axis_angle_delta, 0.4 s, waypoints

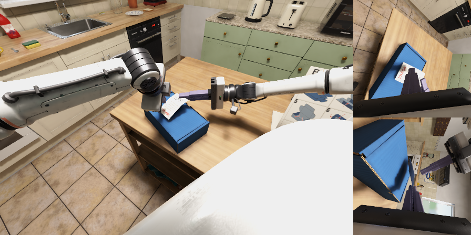R 495 -318 982, 65 74 -19, 12 15 98, 0. L 495 -225 1009, 44 -38 -82, 61 -54 58, 0. Base. Head -34 49. Camera 135 -44 1362, 55 -37 -75, -56 -83 0

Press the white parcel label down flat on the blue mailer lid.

right position: 0.7 0.4 -1.4; rotation: 0.02 0.01 -1.00 1.9; gripper: 0.0
left position: 0.0 -0.4 -1.7; gripper: 0.0
base: 0.0 0.0 0.0
